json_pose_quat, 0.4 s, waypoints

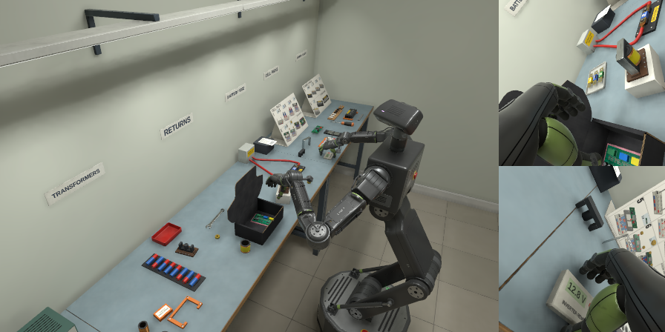R 563 -522 16, 12 -35 -93, 98 21 5, 78, tips 14 0 124, 21 92 126, 4 92 125, -12 93 122, -28 94 107. L 477 261 191, 30 2 -95, -77 59 -24, 64, tips 15 -7 125, 21 -86 126, 4 -86 125, -12 -87 122, -28 -89 109. Base. Camera -280 1455 1185, 53 -68 -52, -79 -61 -1
{"right": {"position": [0.563, -0.522, 0.016], "rotation": [0.162, 0.619, 0.762, -0.099], "gripper": 0.078, "thumb": [0.014, 0.000, 0.124], "index": [0.021, 0.092, 0.126], "middle": [0.004, 0.092, 0.125], "ring": [-0.012, 0.093, 0.122], "little": [-0.028, 0.094, 0.107]}, "left": {"position": [0.477, 0.261, 0.191], "rotation": [0.142, -0.450, 0.880, -0.061], "gripper": 0.064, "thumb": [0.015, -0.007, 0.125], "index": [0.021, -0.086, 0.126], "middle": [0.004, -0.086, 0.125], "ring": [-0.012, -0.087, 0.122], "little": [-0.028, -0.089, 0.109]}, "base": [0.000, 0.000, 0.000]}

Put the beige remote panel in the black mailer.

{"right": {"position": [0.562, -0.523, 0.014], "rotation": [0.164, 0.619, 0.762, -0.096], "gripper": 0.047, "thumb": [0.015, 0.017, 0.125], "index": [0.021, 0.079, 0.126], "middle": [0.004, 0.077, 0.125], "ring": [-0.012, 0.077, 0.122], "little": [-0.028, 0.079, 0.109]}, "left": {"position": [0.477, 0.260, 0.192], "middle": [0.004, -0.087, 0.125]}}
